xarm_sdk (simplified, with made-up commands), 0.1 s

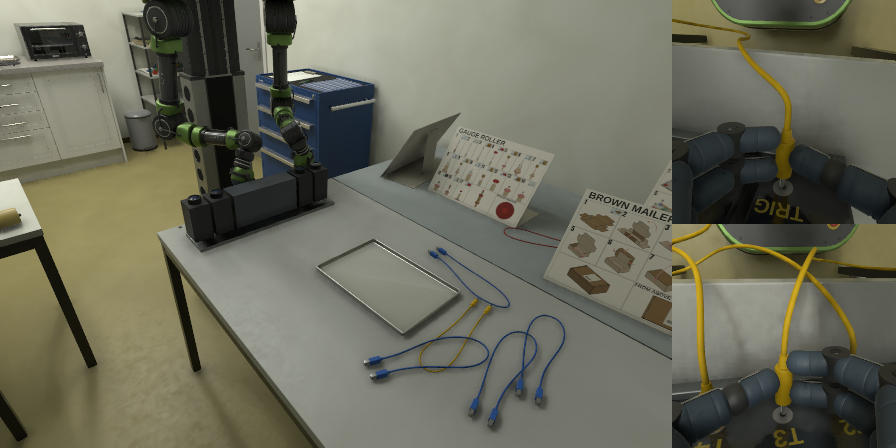R 335 -118 759, 8 17 -98, -8 98 16, 5, tips 0 -11 128, 12 10 130, -12 10 130. L 345 124 759, 7 -18 -98, 6 98 -17, 5, tips 0 12 128, 12 -11 131, -12 -11 131. Base. Camera 1566 -771 1479, -64 57 -51, 66 75 3
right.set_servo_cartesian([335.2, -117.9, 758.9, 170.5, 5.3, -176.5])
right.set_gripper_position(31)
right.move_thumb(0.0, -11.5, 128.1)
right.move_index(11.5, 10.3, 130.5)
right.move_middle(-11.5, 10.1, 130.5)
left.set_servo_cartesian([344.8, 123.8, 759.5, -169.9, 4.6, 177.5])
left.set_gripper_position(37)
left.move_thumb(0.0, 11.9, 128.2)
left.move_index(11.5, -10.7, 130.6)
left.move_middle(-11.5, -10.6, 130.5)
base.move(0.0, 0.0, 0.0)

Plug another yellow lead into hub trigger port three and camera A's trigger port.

right.set_servo_cartesian([340.3, -118.0, 759.0, 170.5, 5.4, -176.5])
right.set_gripper_position(0)
right.move_thumb(0.0, -7.2, 125.8)
right.move_index(11.5, 5.7, 128.4)
right.move_middle(-11.5, 6.0, 128.1)
left.set_servo_cartesian([349.9, 123.8, 758.9, -169.9, 4.7, 177.5])
left.set_gripper_position(0)
left.move_thumb(0.0, 7.5, 125.9)
left.move_index(11.5, -5.7, 128.1)
left.move_middle(-11.5, -6.0, 128.2)
base.move(-0.1, 0.0, 0.0)
